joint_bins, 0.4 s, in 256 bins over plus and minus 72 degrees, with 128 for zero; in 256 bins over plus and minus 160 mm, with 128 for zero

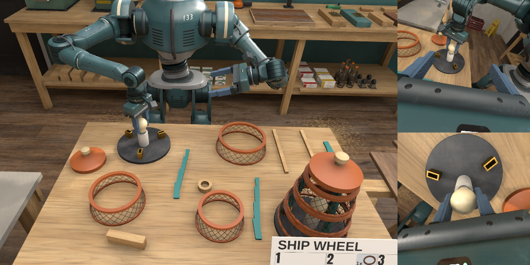R joints 87 33 -96 103 -94 82 8, 441 -103 98, 1 2 -100, 89 -46 0, 44. L joints 37 44 -15 102 -58 86 -49, 425 160 282, -9 -95 -30, -99 7 8, 110. Torso joints 484. Base. Camera 1286 109 766, -77 1 -63, -1 100 2

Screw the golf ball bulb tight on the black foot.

126 128 130 128 127 130 211 95 128 128 128 128 128 128 128 255 128 128 128 128
